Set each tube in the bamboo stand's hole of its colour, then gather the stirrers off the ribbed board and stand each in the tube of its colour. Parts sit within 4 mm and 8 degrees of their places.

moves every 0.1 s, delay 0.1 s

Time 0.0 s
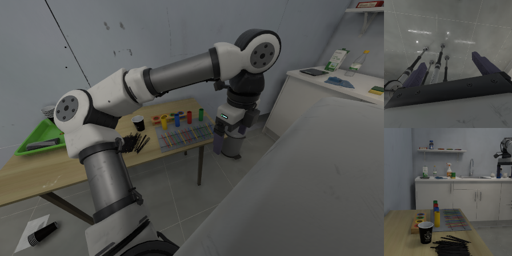C540 R530566316499600499576501566110e446536308

hold
B503498498
B512492493
B524483485
B536475478
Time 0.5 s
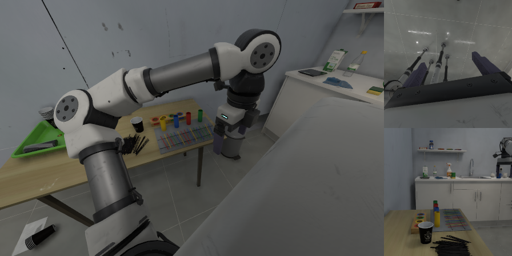C540 R530566316500600500576501566110e446536309

B544468472
B549464469
B551463468
B550464468
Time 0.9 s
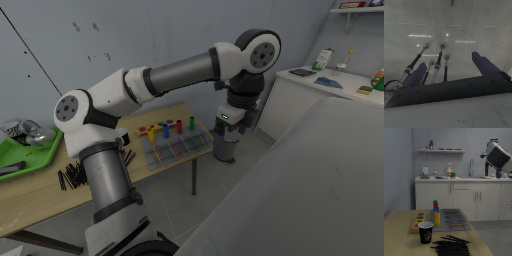C540 R530566316499600499576501566110e445536308

B546467471
B538472475
B528480482
B517488489
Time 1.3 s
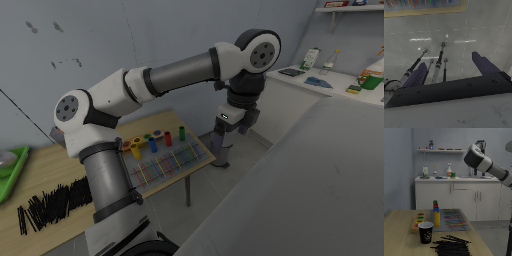C540 R530566316499600499576501566110e446536308

hold
hold
hold
hold
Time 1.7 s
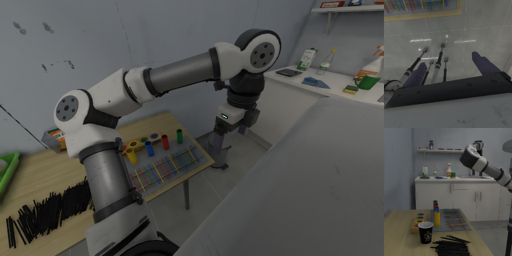C540 R530566316499600499576501566110e446536309

hold
hold
hold
R495504507501500500460
R490508515501501501460
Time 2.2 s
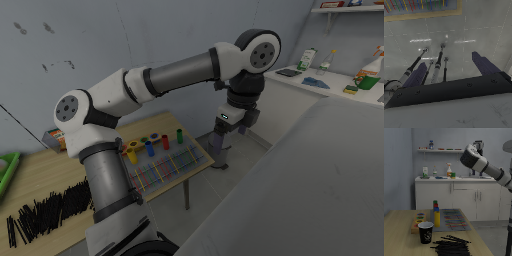C540 R530566316500600500576501565110e445537308

R482514528502502502460
R476519537503503502460
R471521543504503502461
R470521545504503503500e483504489
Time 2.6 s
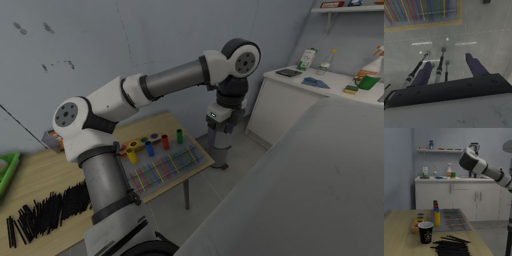C540 R521574331497600503578500563060e439544308

R470520546504503503500e485499487
R470519545505503503500e487506492
R470520545505502503500
R469521546504502503500
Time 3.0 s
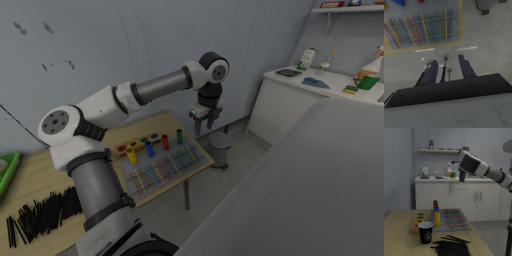C540 R510581347494599508580500560050e434546305

R470521546504503503500
R470521545505503503500
R470522545505503503500
R471523544505503503500
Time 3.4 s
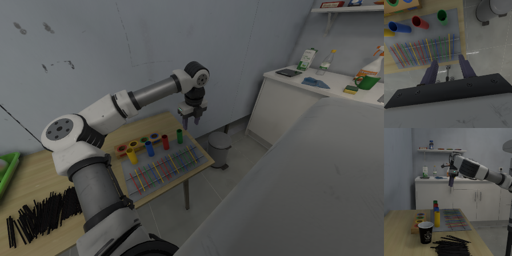C540 R496591368490599514583500556050e432552305

R472525544505504503500
R473526542505504503500
R475528538504503502500
R479527531504502502500
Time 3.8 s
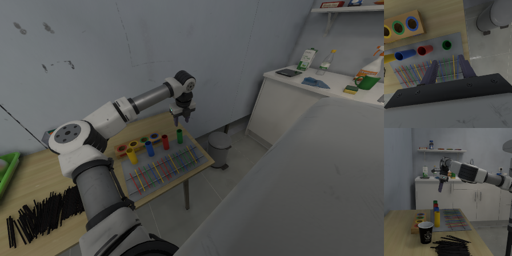C540 R486601383488597519585500553050e432558307

R487520521
R494511511
R498505505
R499503502
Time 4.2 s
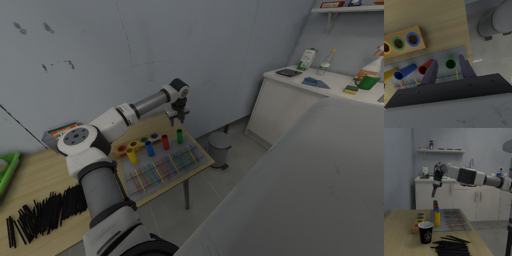C540 R481608390487597522586500551050e432561308

R500501501
hold
hold
hold
R504500495
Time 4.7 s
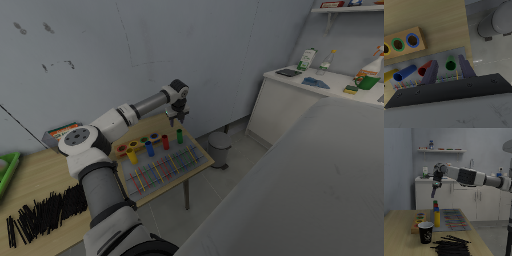C540 R481609390487597522586500551050e432561308

R507503490
R507516489500499500500
R505530491e495518499
R503536495
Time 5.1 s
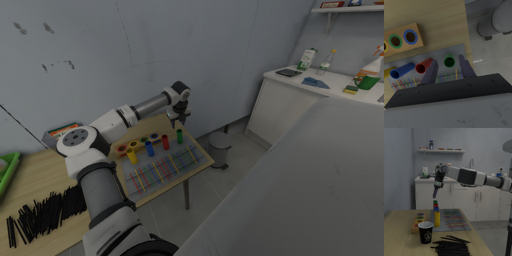C540 R484613387486597522585500552050e430564308

R501532499
R500521500500499500500
R500513500500499500472
R500507500
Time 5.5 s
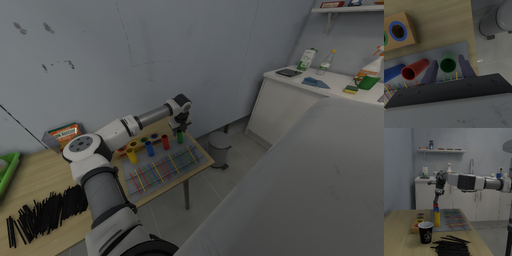C540 R484624386486597522585500553050e430569308

R500504500
hold
hold
hold
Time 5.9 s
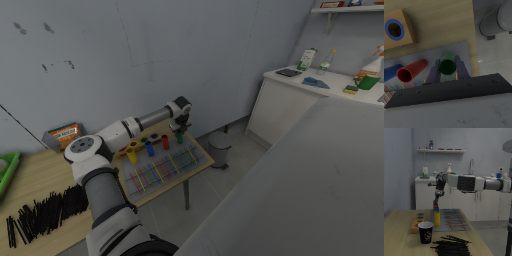C540 R484626386486597522585500553033e430569308

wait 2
R500492500
R500482500
R500466500
R500454500
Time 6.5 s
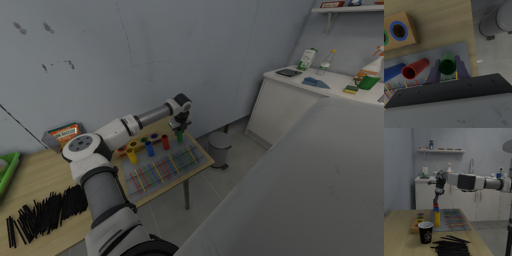C540 R484618386486597522585500553033e430566307

R496447500
R490449499
R474462499
R458477498
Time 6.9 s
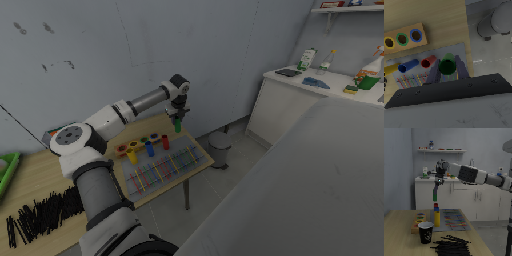C540 R479599386486597522585500553033e430556305

R447490498
R444497498e478506477
R444500499
R445500499
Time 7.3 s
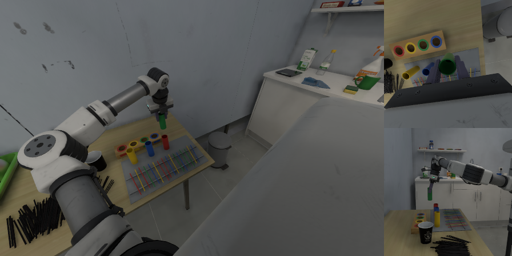C540 R457596385487597522585500553033e421557295

R445501498
R446505498
R455519498
R467532499
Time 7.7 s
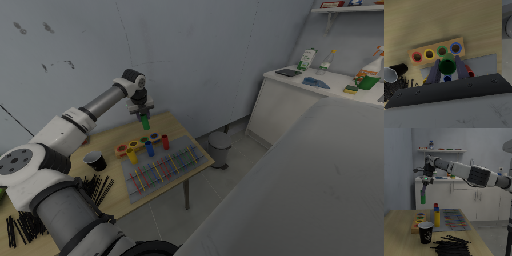C540 R436599385487597522585499553033e415560288

R482541500
R493540500
R500529500
R501516500
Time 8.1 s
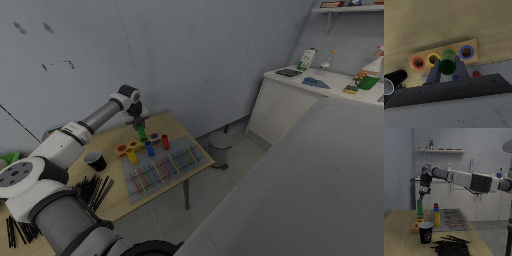C540 R431614384487597522585500553033e413567286

R500507500
R500503500
hold
hold
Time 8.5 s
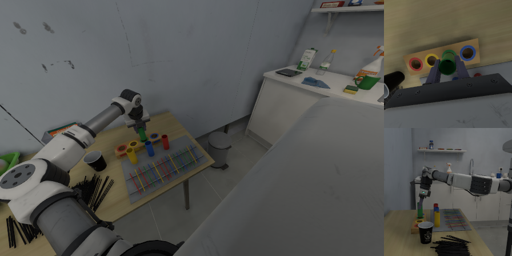C540 R431616385487597522585500553033e412568286

hold
R500500500
R500501500
R500503500
R500505500
R500506500
R500506500
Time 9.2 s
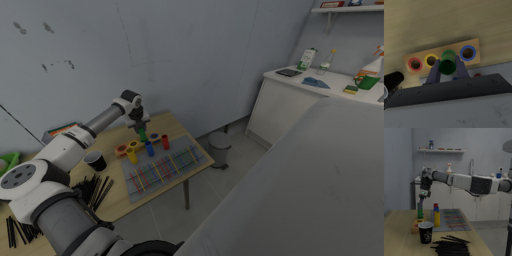C540 R431618385487597522585500553033e412569286

R500506500
R500506500
R500506500
R500506500e500506501
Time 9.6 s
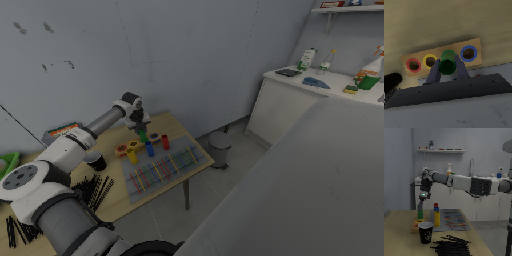C540 R431620385487597522585500553033e412570286

R500506500e500506501
R500506500e500504501
R500505500e500504501
R500506500e500505501
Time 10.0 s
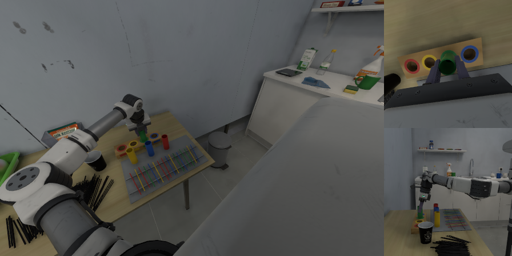C540 R431623385487597522585500553033e412572286

R500506500500500500513e500502500
R500504500e500500500
Re500500500
R500500500
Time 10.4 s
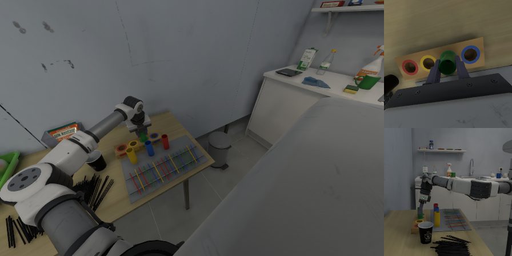C540 R431624385487597522585500553033e412573286

hold
hold
hold
hold
R500492500
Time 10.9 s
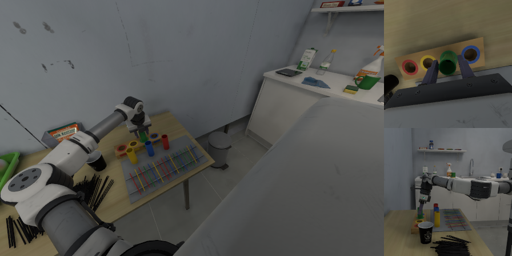C540 R431624385487597522585500553046e412573286

R500483499
R501468498
R504460493500500500504
R512467479
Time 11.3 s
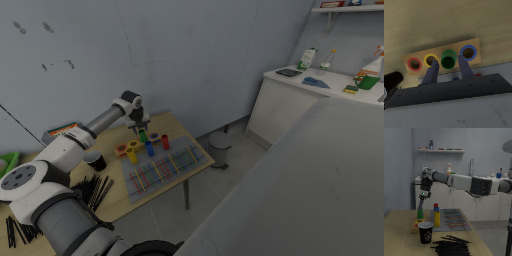C540 R432613383487597522585500553046e412567285

R520482466
R522495462e489498477
R520501467e491502481
R513505479e494505488
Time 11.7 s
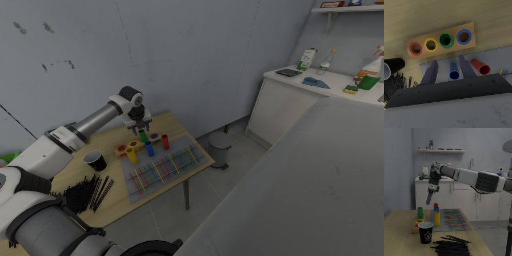C540 R440609370486596522585500553050e408565276

R507506490
R502505497
hold
R500501500
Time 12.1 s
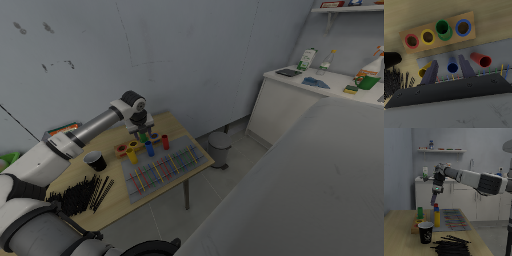C540 R442611367486597522585500553050e408566275

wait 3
R504500496
R509503491
R511513489
R510525490
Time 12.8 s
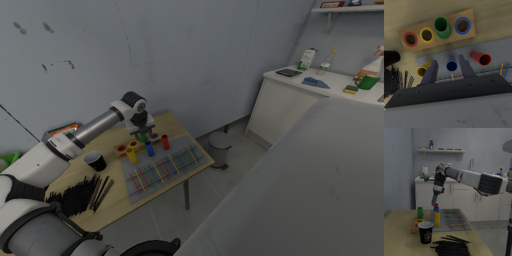C540 R444611365486597522585500553050e407567274

R507531494
R502529497
R500521499
R500514500500500500472
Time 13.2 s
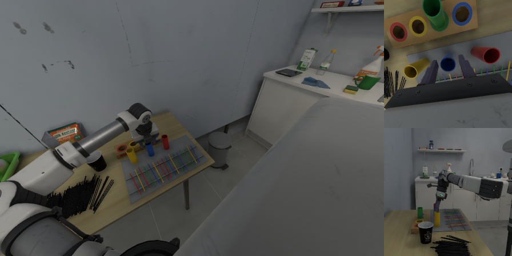C540 R446623363486597522585500553050e406572273

R500507500
R500503500
R500501500
hold
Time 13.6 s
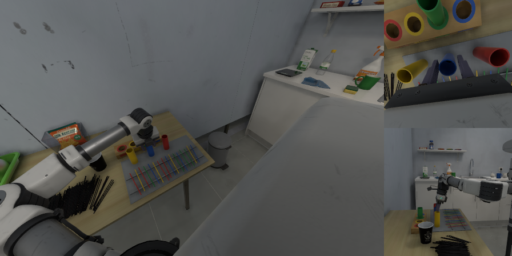C540 R446626362486597522585500553033e406573273

hold
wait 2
R500493500
R500484501
R500470507
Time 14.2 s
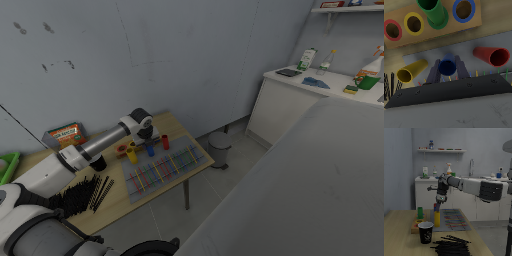C540 R446623363486597522585500553033e406571273

R500463516
R499469531e512487525
R498481543
R497492550
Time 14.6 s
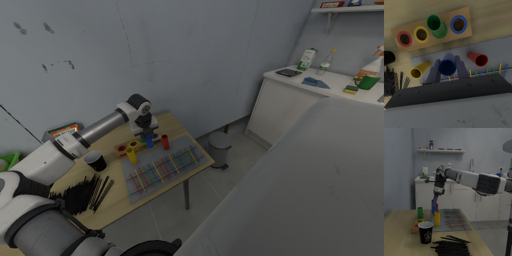C540 R446612372487597522585500553033e411566282

R497498551
R497508543
R498515531
R498515516
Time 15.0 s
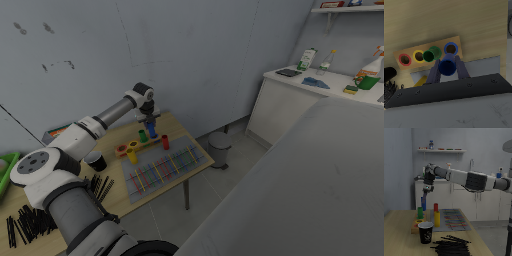C540 R445613390487597521585500553033e419566295

R499511506
R500506500
R500503500
R500501500
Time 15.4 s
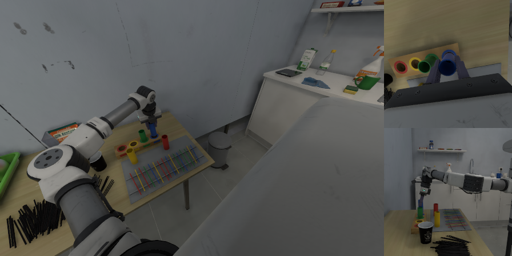C540 R445616393486597522585500553033e419568296

hold
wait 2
R500501500
R499504500
R499506500
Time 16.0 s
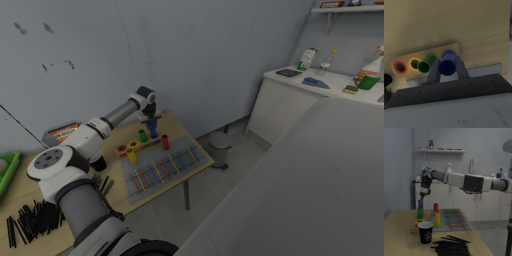C540 R444618393486597522585500553033e419568296

R499506500
R500506500
R500506500
R500506500
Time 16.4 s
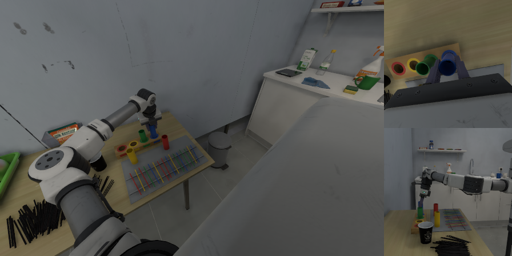C540 R444620393486597522585500553033e419569296

R500505500
R500506500
R500506500
R500506500
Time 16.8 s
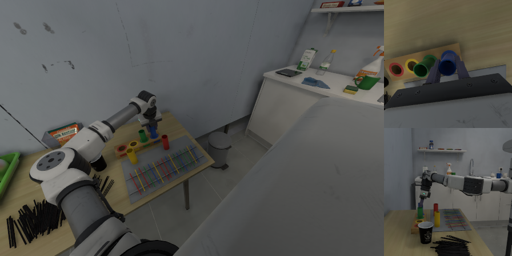C540 R444622393486597522585500553033e419570296

R500506500
R500506500
R500506500500500500513
R500504500
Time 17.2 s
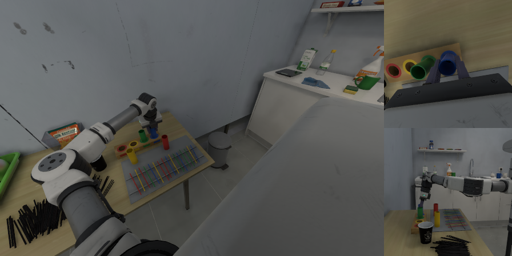C540 R444625393486597522585500553033e419572296

hold
hold
hold
hold
R500490500
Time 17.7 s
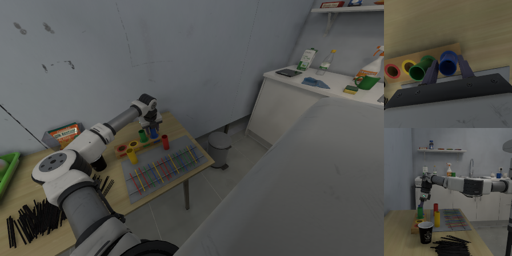C540 R444625393486597522585500553046e419572296

R501479499
R505464496e501484499
R512459490500500500504e500482497
R525469478e497485493
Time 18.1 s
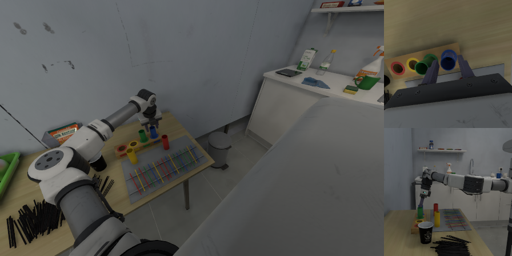C540 R446613391486597522585500553046e419566295

R537486468e494492490
R541498464
R538501467
R526504477
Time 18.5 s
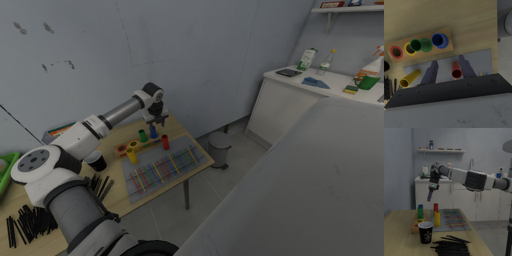C540 R460609379486596523585500553050e417563292

R514506488
R506506496
R502504499
R501502500
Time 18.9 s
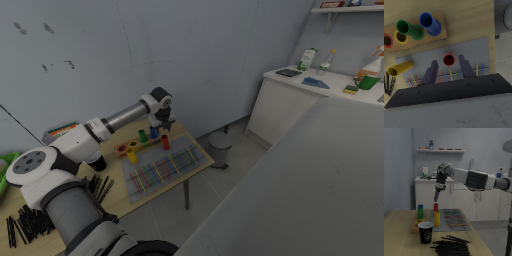C540 R465611375486596522585500553050e417564292

hold
hold
hold
R500508499
R499518499500501500500
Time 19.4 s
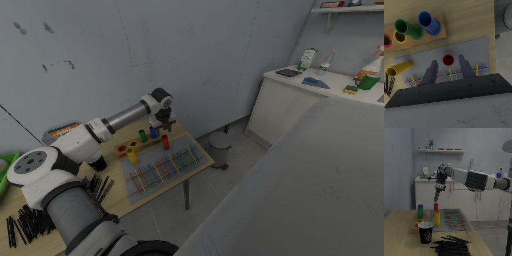C540 R465611375486597522585500553050e417564292

R499528499
R499531500
R500527500
R500518500500500500472
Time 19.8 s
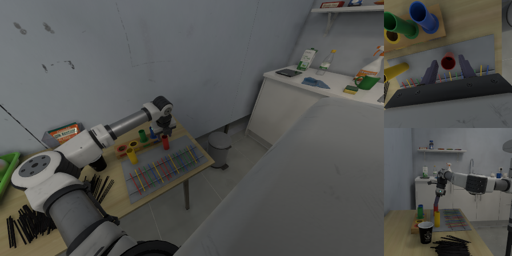C540 R465622374486597522585500552050e416570291

R500509500
R500504500
hold
R500501500
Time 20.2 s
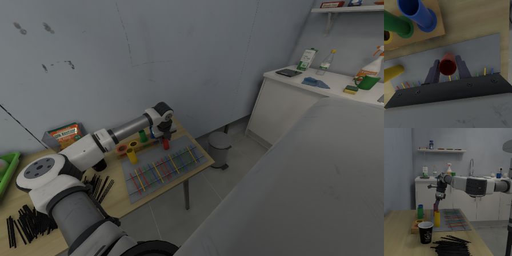C540 R465626374486597522585500552033e416571291

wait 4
R500492500
R498481500e500493499
R489468500e498488495
R478463498e494485488
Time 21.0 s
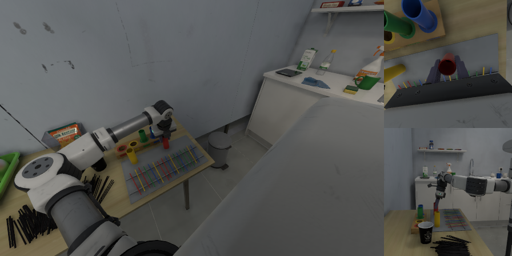C540 R464619374486597522585500552033e415568290

R462470496e490488481
R451483495
R444494494
R443498494
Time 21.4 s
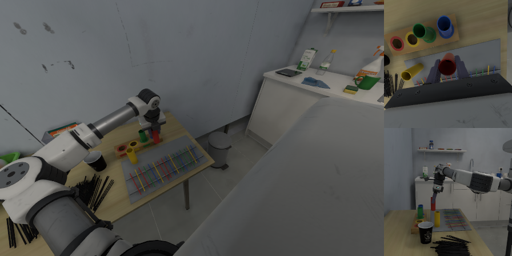C540 R448610373487597522585500552033e410565281

R443500494
R443500494
R443500494
R444501494
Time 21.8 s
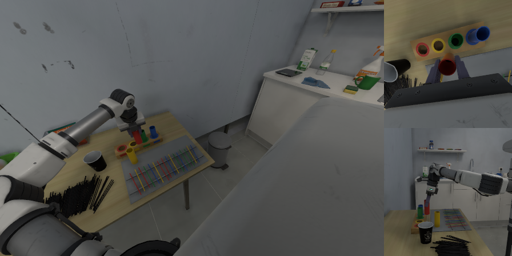C540 R422610370487597522585500552033e406566271

R450507495
R459513496
R476515498
R491512499
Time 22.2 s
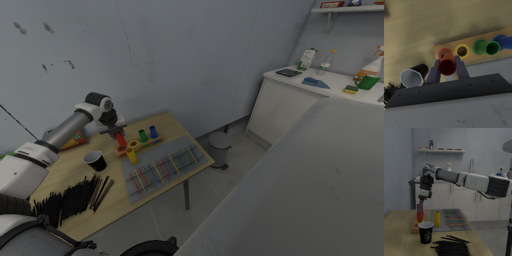C540 R406614368487597522585499552033e404569266

R500507500
R501503500
R500501500
hold
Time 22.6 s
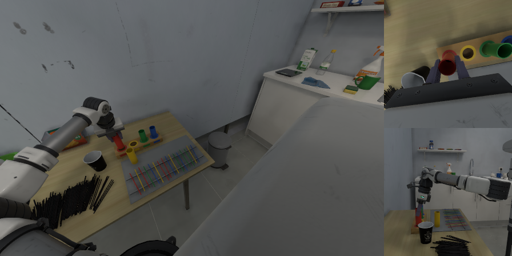C540 R405617368487597522585500552033e404570266

hold
R501501500e500505502
R501503500e500504501
R501505500e500503501
R500505499e500502500
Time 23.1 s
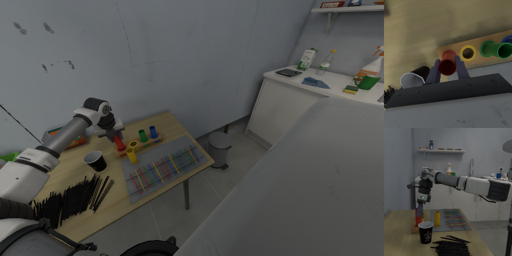C540 R405617368487597522585500552033e404571266

R500506500e499503499
R500506500e500504500
R500505500
R500508499
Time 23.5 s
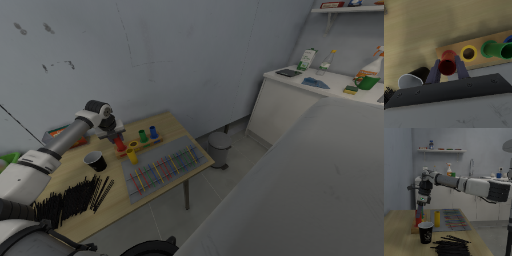C540 R405619368487597522585500552033e404572266

R500505500
R500506500
R500506500
R500506500
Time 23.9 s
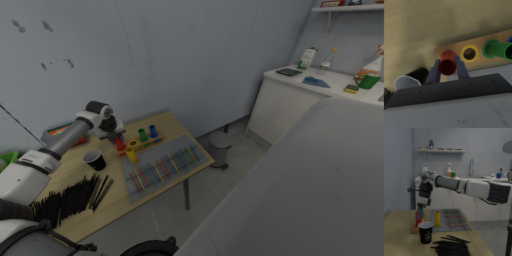C540 R405621368487597522585500552033e404573266

R500506500
R500506500500500500513
R500504500
hold
